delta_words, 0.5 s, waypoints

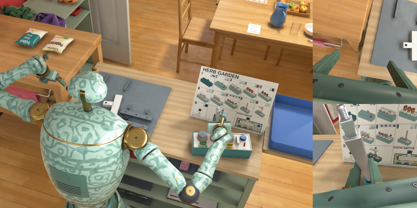R 334 1225 1092, 10 41 91, 99 -11 -6, 19. L -531 1164 1295, 14 90 41, 95 -1 -30, 110. Base. Camera 1391, 1 72 70, 100 -2 0

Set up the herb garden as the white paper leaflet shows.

R left 4 down 5 near 5 tipnear 1 tipleft 1 close 19 L right 0 B500500500
